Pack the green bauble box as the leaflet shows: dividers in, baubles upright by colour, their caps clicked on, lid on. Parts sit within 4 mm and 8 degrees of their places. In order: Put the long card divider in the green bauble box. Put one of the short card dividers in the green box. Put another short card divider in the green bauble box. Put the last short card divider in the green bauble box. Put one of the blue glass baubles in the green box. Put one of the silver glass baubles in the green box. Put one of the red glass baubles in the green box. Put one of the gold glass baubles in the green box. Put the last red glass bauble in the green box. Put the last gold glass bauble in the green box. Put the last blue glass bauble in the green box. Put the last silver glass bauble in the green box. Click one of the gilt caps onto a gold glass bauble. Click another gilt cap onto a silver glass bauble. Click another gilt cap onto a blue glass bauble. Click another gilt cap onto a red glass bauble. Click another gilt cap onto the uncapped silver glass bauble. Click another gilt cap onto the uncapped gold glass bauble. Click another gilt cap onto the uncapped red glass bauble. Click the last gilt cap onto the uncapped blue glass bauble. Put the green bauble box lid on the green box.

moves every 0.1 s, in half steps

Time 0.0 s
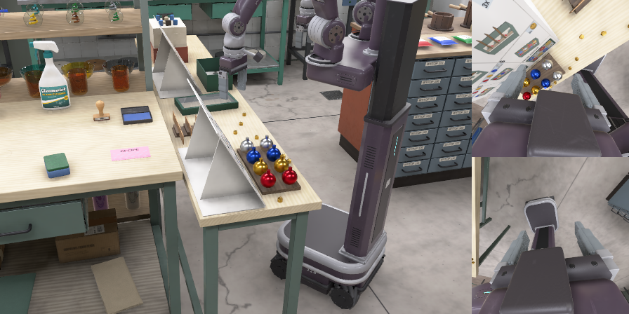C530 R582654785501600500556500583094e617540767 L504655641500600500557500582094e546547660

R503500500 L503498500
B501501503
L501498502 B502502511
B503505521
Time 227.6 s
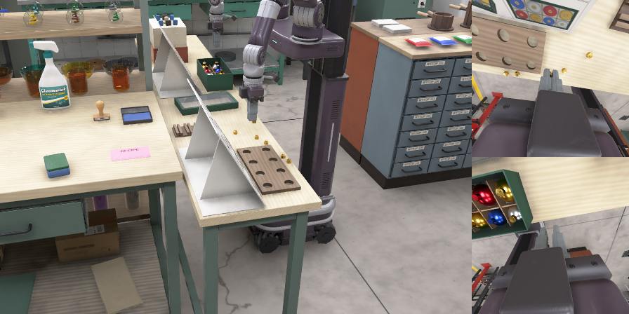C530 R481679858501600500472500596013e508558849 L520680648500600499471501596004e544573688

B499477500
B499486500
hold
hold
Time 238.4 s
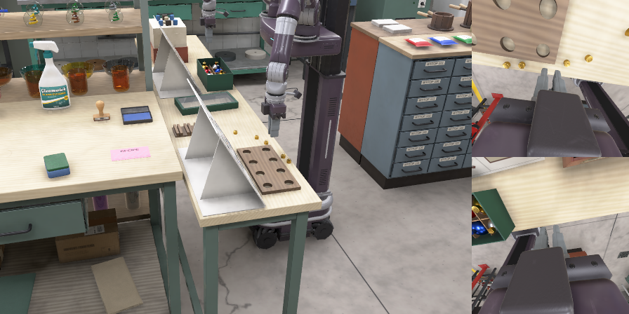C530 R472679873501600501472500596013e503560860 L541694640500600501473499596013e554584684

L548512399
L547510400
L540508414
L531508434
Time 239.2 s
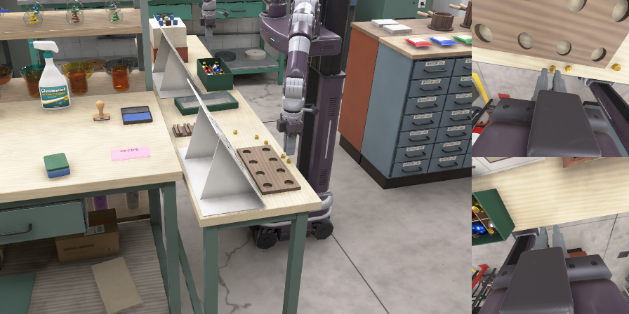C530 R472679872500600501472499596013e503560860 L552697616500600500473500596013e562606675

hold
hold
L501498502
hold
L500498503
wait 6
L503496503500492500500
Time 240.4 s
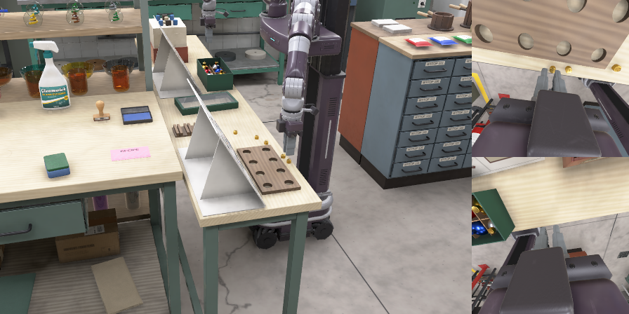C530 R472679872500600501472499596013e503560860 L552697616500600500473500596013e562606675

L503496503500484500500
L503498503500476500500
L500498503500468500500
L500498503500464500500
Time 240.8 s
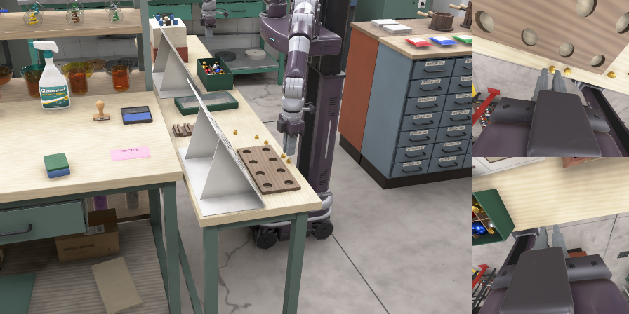C530 R472679872500600501472499596013e503560860 L552697616500600500456500590013e562606675

L501498502500464500500
L503498503498464501500
L503496503498464501500
L501496502500464500500
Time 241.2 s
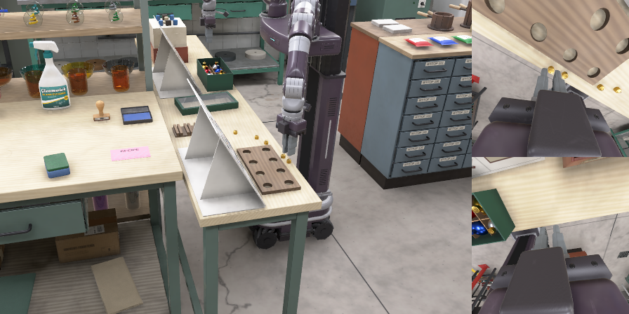C530 R472679872500600501472499596013e503560860 L552697616500600500434500575013e562605675

L500498503500462500500
L500498503500464500500
L501498502500466500500
L501498502500470500500
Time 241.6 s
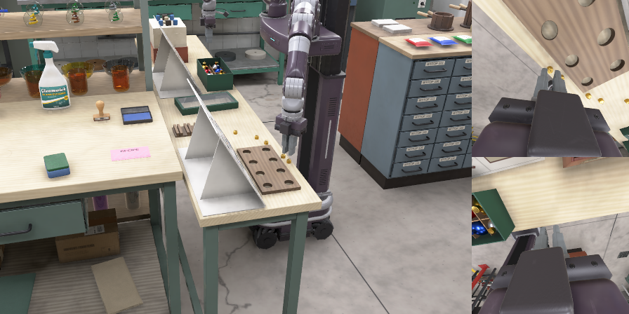C530 R472679872500600501472499596013e503560860 L552697616500600500416500554013e562606675

L503496503500474500500
L503496503500482500500
L501498502500490500500
hold
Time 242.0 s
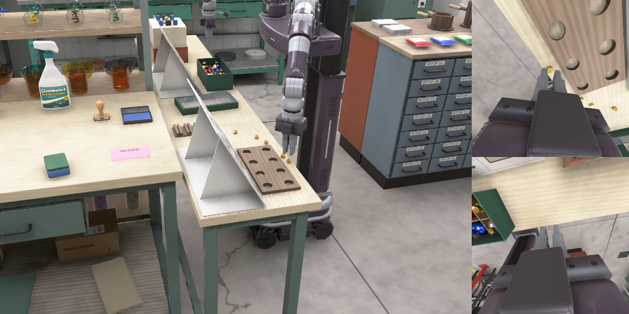C530 R472679872500600501472499596013e503560860 L552697616500600500409500541013e562606675

hold
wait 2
L501496504
hold
hold
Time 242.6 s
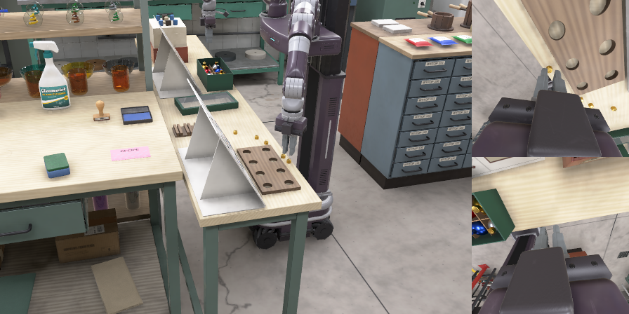C530 R472679872500600501472499596013e503560860 L552697616500600500409500541013e562606675

L503496503
hold
hold
hold
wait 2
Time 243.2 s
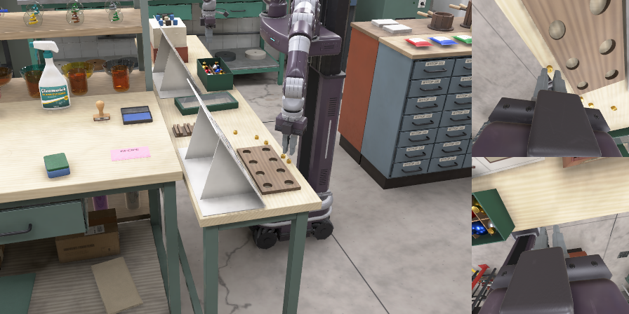C530 R472679872500600501472499596013e503560860 L552697616500600500409500542013e562605675

L501514502
L501530502
L501532502
L501522502
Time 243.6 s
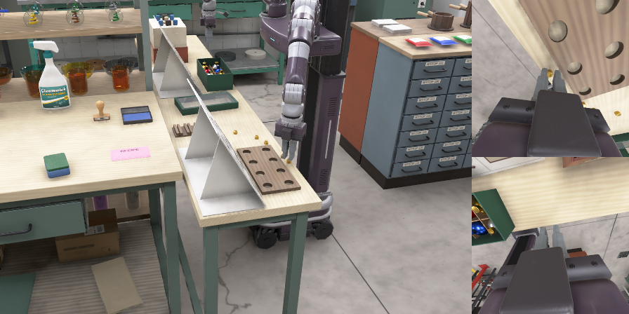C530 R472679872500600501472499596013e503560860 L552702616500600500409500542013e562610675

L501512502497498500500
L501508502
hold
hold
hold
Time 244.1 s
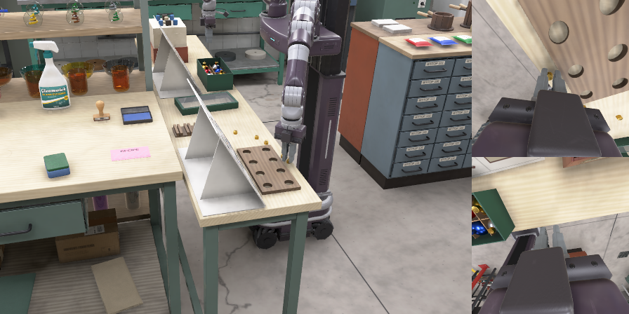C530 R472679873500600501472499596013e503560860 L552704616501600499409501541013e562612675

L501498502500500500487
hold
hold
hold
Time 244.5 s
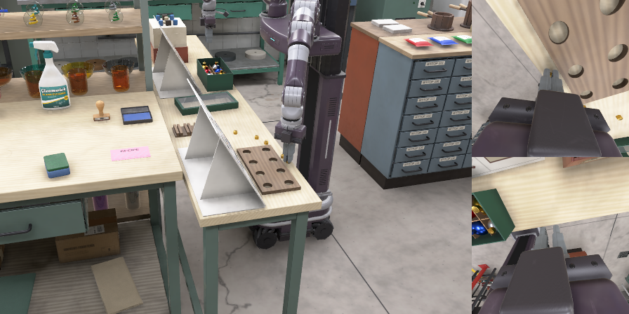C530 R472679872500600501472499596013e503560860 L552704616501600500409501541004e562612675

hold
hold
L501476502
L500452506
L490438529501504502500
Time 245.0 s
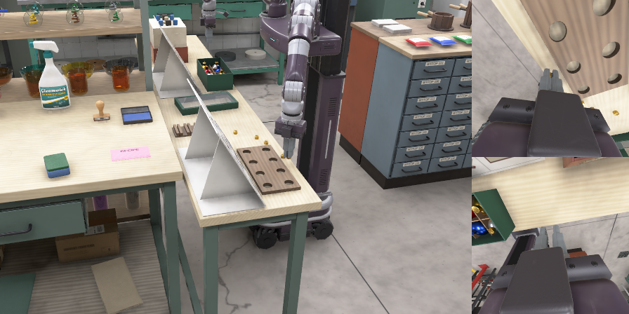C530 R472679872500600501472499596013e503560860 L551698617500600499409501541004e562607675

L481438558501508502500
L472454584502512499500
L463474602502514499500
L463488608503516500500
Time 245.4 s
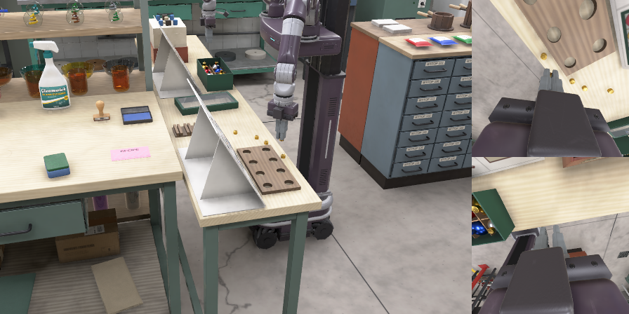C530 R472679873500600501472499596013e503560860 L545691635501600498413501549004e558587681

L463490608503516500500
L461490609503516500500
L461490609503516500500
L461492609503516500500
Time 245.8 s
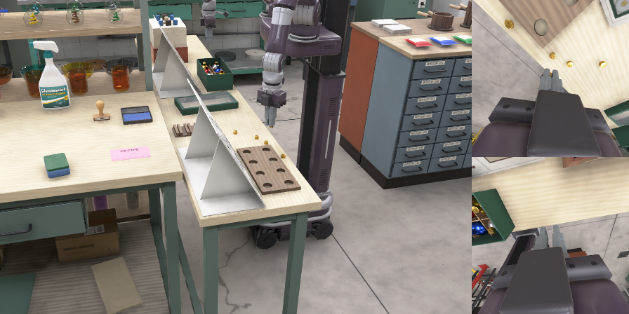C530 R472679873500600501472499596013e503560860 L537689658501600499419501559004e552575691

L463492608503516500500
L463492608501514502500
L463490608501514502500
L461490609503516500500
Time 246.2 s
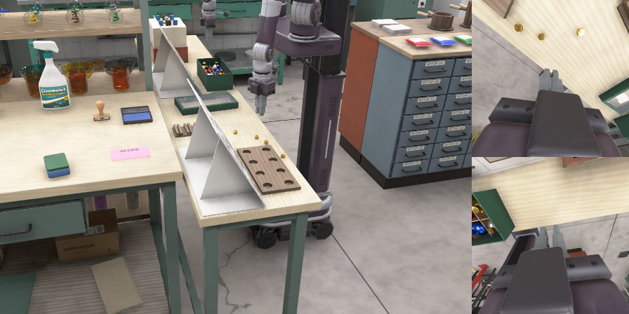C530 R472679873500600501472499596013e503560860 L529688680501600499426501567004e545568702

L461492609503516500500
L461492609501516502500
L461492606501516502500
L463492608503516500500
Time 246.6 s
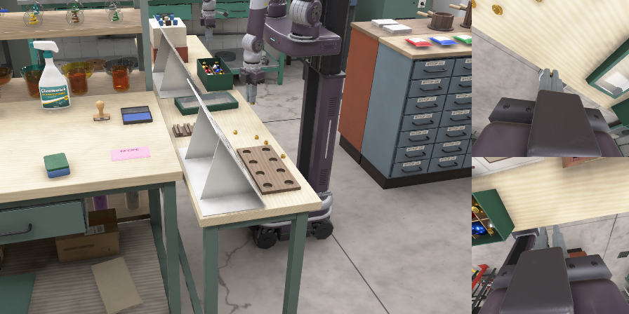C530 R472679873500600501472499596013e503560860 L520686703501600498435502576004e536563715

L463492608503516500500
L463492608503516500500
L461494606503516500500
L461494606503516500500
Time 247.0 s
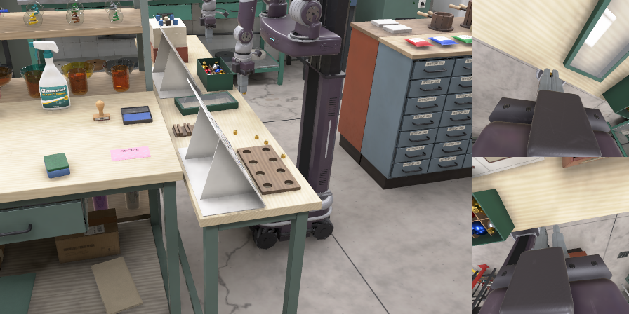C530 R472679873500600501472499596013e503560860 L512685726501600498444502583004e529561731

L463494608503514503500
L463492608503514503500
L461492606503516500500
L461494606503516500500
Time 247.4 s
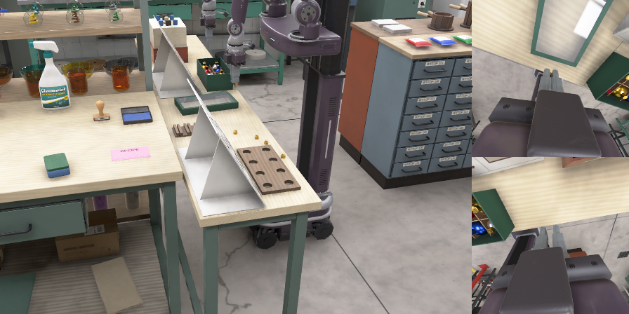C530 R472679873500600501472499596013e503560860 L504684749501600498453502589004e525560748

L461494606503516500500
L463494608503516500500
L461494606503516500500
L463494605503516500500
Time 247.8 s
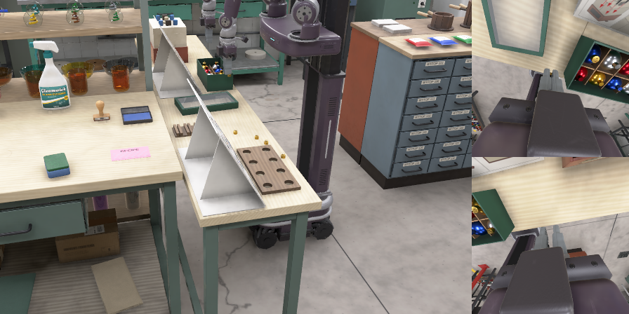C530 R472679873500600501472499596013e503560860 L496682772501600498464502593004e523562764

L463494602503514500500
L469496587503512500500
L477498566503510500500
L485500541
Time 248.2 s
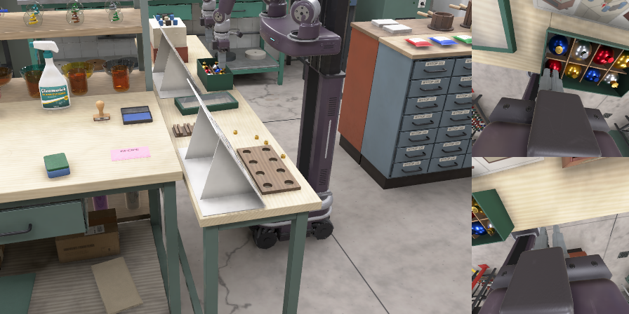C530 R472679873501600501472500596013e503560860 L490682789501600499472501596004e522565775

L492500522503504500500
L498498510
hold
hold
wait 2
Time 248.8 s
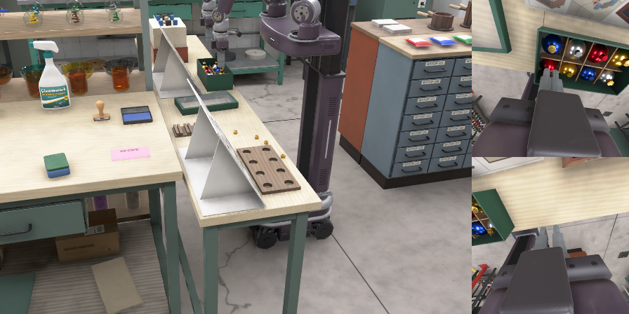C530 R472679873501600501472500596013e503560860 L489682791501600500473500596004e521566776

hold
L502500496
hold
L503500497
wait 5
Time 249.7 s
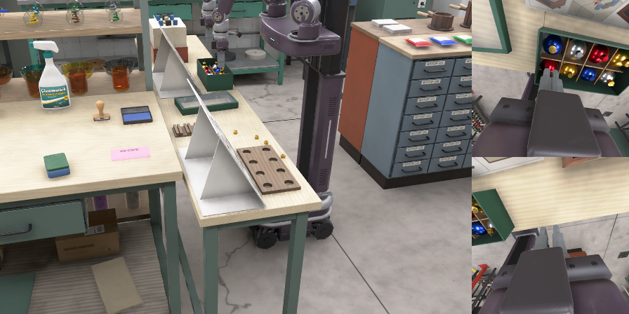C530 R472679873501600501472500596013e503560860 L489682790501600500473500596004e521566776

L509504498
L516512497
L516518497
L513520497
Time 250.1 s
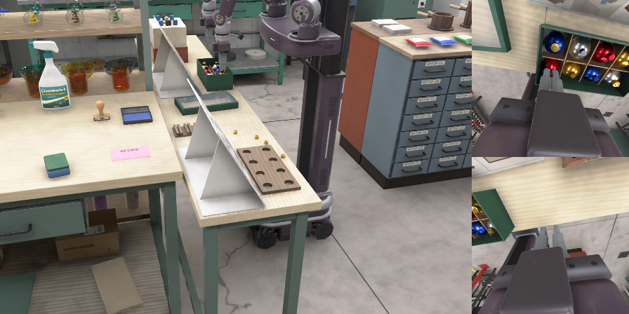C530 R472679873501600501472500596013e503560860 L491685790501600500473500596004e521567776

L509522498
L506522498
L503514500
hold
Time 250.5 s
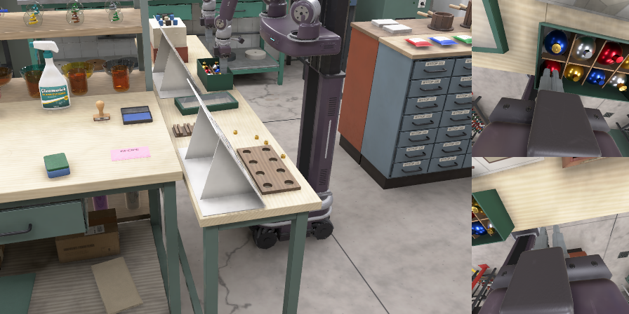C530 R472679873501600501472500596013e503560860 L492689790501600500473501596004e519570777

hold
hold
L502500499
L498504501
L500508503
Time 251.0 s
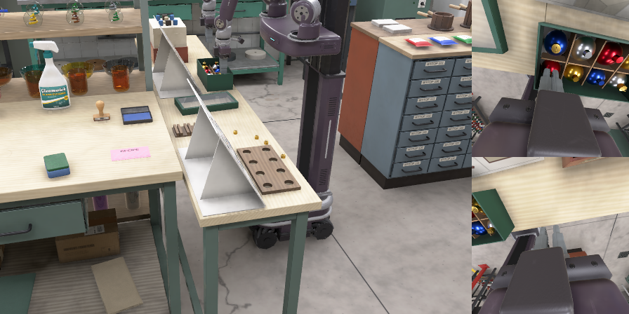C530 R472679873501600501472500596013e503560860 L492690790501600500473501596004e519571778

L501510502
L503514500
L502516499
L502516499
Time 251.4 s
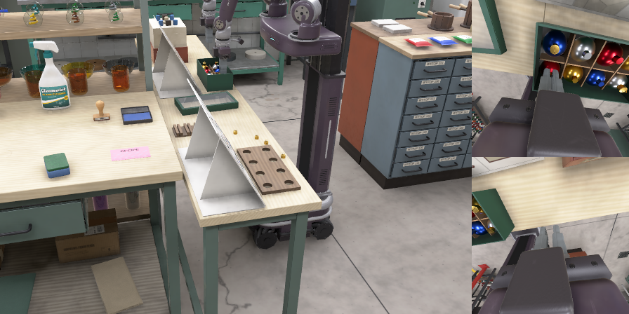C530 R472679873500600501472500596013e503560860 L491690791501600500473501596004e518572778

L502514499
L503506500
L503500500500498503510
L503498497501498502509
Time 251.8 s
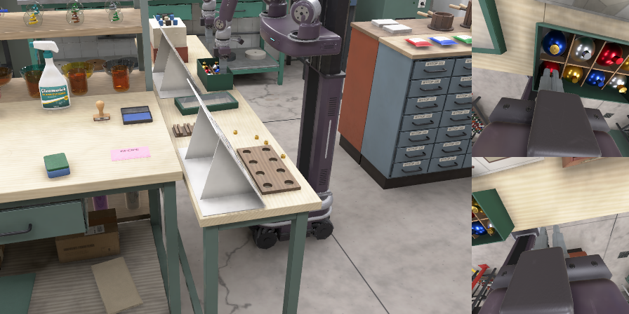C530 R472680873501600501472500596013e503561860 L491690791500600499472501596014e519571778

L503498497500500500500
hold
hold
hold
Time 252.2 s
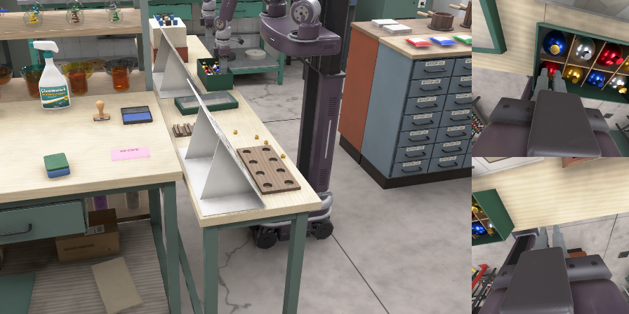C530 R472679873501600501472500596013e503560860 L491690791501600499472501596013e519571778

L502484499
L503468495
L512452477
L518446453
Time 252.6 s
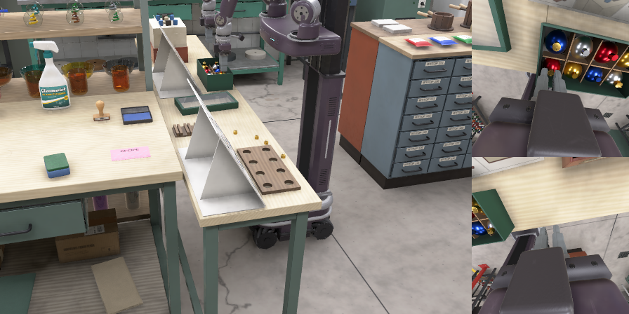C530 R472679873501600501472500596013e503560860 L492684789500600499472501596013e522566776

L527464427
L535488405
L538502397
L538506397
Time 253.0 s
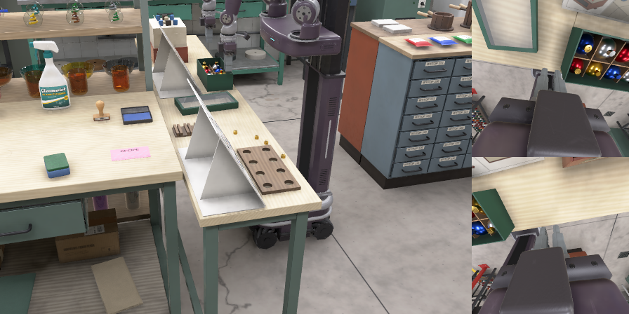C530 R472679873501600501472500596013e503560860 L498680770500600500473500596013e525559764

L540508398
L540508398
L540510398
L538510397
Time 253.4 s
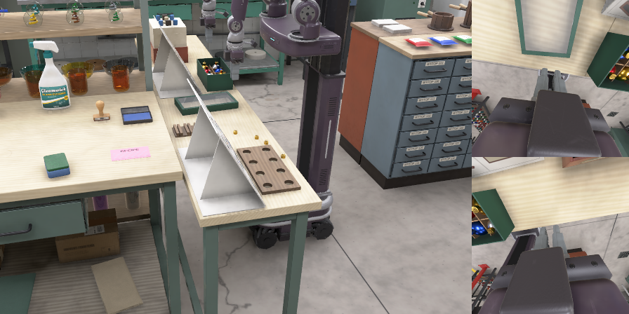C530 R472679873501600500472500596013e503560860 L506682749500600500472500596013e526559749

L540512395
L540512395
L540512398
L540510398500500500500
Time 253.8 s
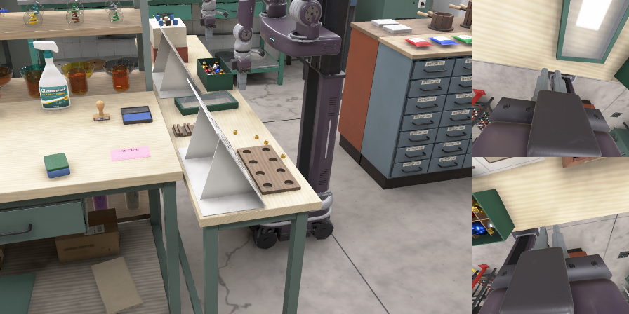C530 R472679873501600501472500596013e503560860 L513685727500600500473500596013e528560732

L538510397
L538512397
L538512397
L540512398
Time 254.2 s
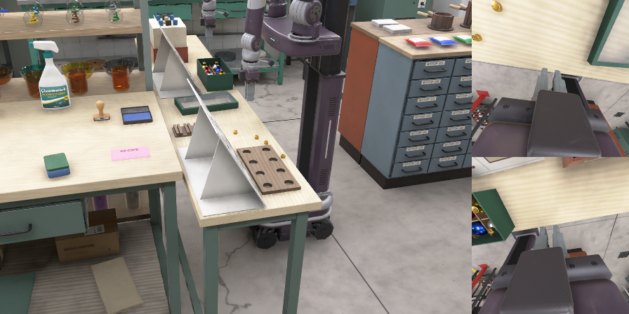C530 R472679873501600501472500596013e503560860 L520687705500600501472499596013e535563716

L538512397
L538512397
L538512397
L538512397
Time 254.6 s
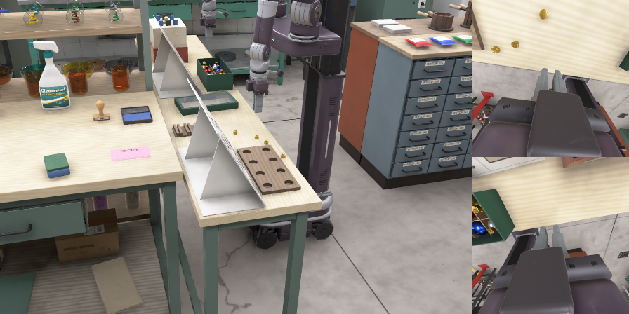C530 R472679873501600501472500596013e503560860 L528690682500600501473499596013e542568702

L540512398
L540512398
L538512400
L538512397
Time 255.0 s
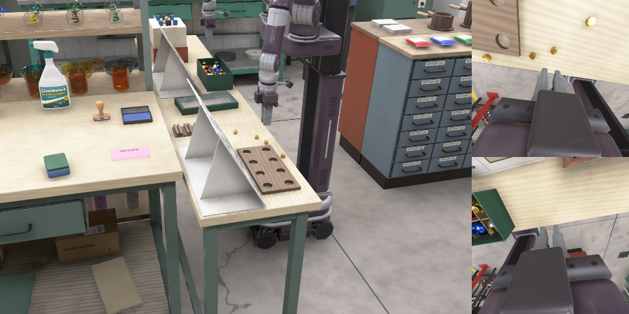C530 R472679873501600501472500596013e503560860 L535693661500600501472499596013e549576692

L538512397
L538512400
L538512400
L536512404
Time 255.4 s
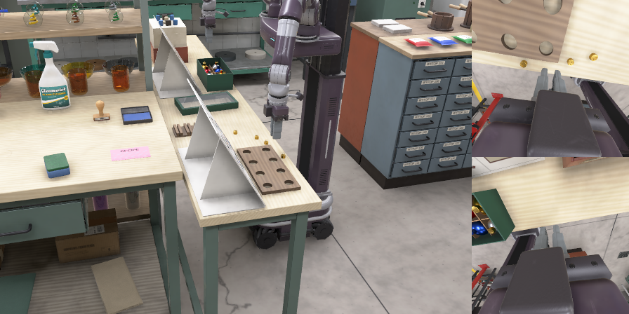C530 R472679873501600501472500596013e503560860 L543695639500600501472499596013e556587682

L529510420
L523506441
L516502463
L507500481
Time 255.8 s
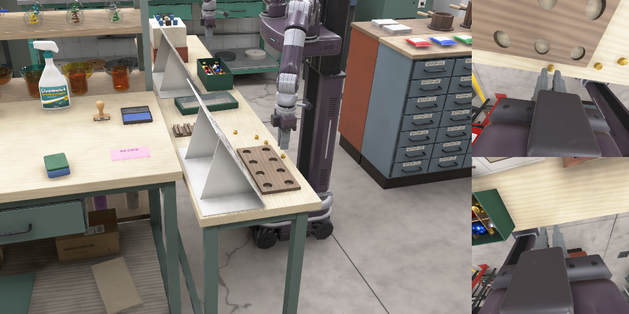C530 R472679872500600501472499596013e503560860 L548697625500600501472499596013e559597677

L504500492
hold
hold
hold
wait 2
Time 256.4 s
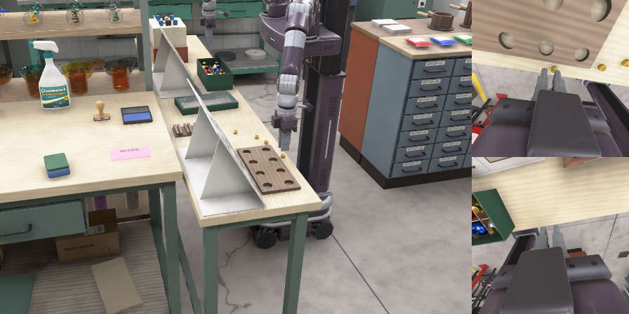C530 R472679872500600501472499596013e503560860 L548697624500600500472500596013e560598677

L501496504
hold
L501498504
hold
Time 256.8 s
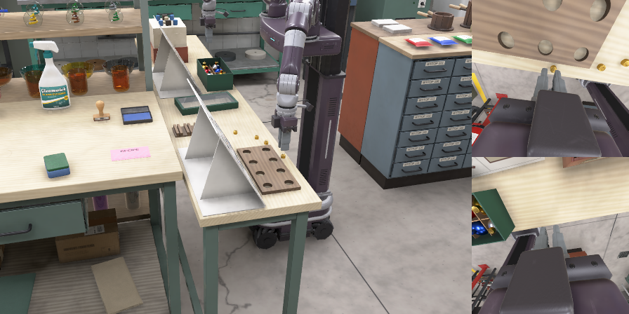C530 R472679873500600501472499596013e503560860 L548697624500600500472500596013e560597677

hold
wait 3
L495514510
L492528515
L495530512
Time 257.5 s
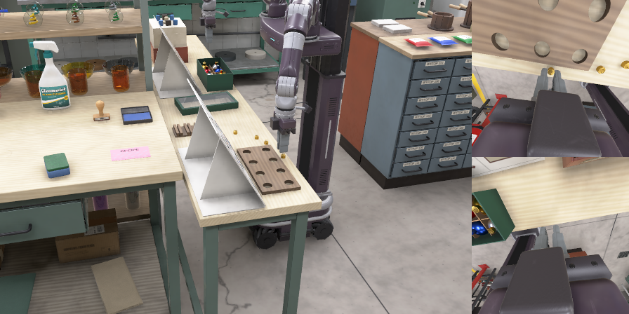C530 R472679873500600501472499596013e503560860 L547700626501600500472500596013e559599677

L498520504
L500512503
L501508502
L501504502
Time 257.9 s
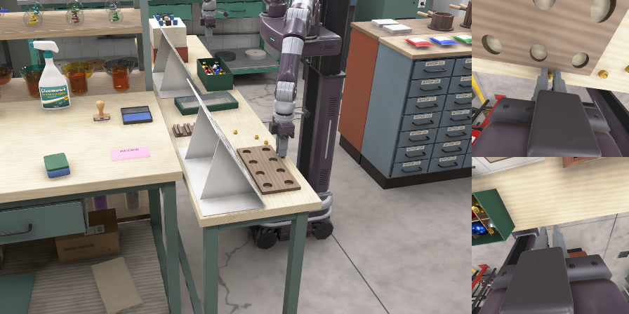C530 R472679872500600501472499596013e503560860 L547704626501600500472500596013e558602677

hold
hold
L501498502
hold
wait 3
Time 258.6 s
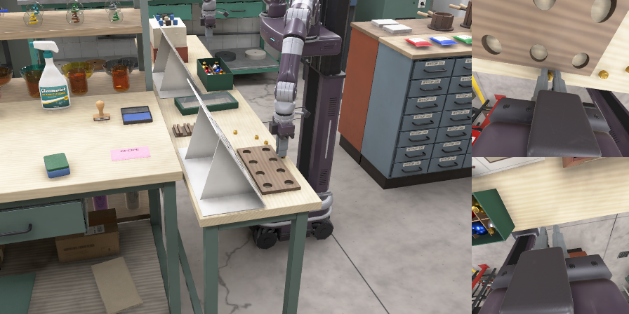C530 R472679873500600501472499596013e503560860 L547704626500600500472500596013e558602677

L501498502500500500487
hold
hold
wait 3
L501482502
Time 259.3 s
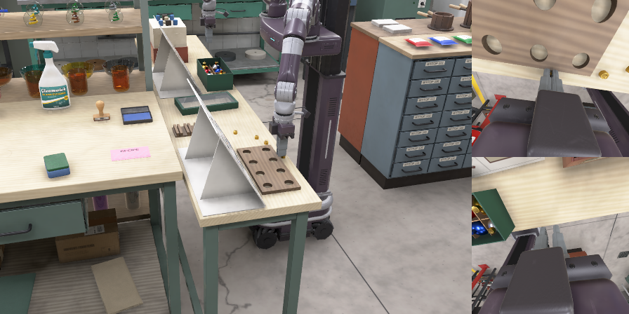C530 R472679873500600501472499596013e503560860 L547704626501600500472500596004e558602677

L500464506
L491446523
L480442548
L471456574
